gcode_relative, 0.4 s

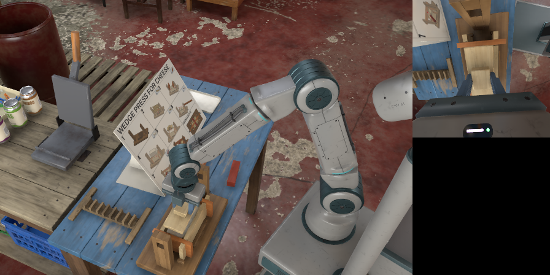R 395 298 942, 10 -2 -99, -95 -30 -9, 39. Base. Camera -80 753 1888, 46 -54 -71, -76 -65 0

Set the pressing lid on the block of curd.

G91 G1 X0.1 Y0.5 Z-6.3 A0.0 B0.0 C-0.3 S29.3
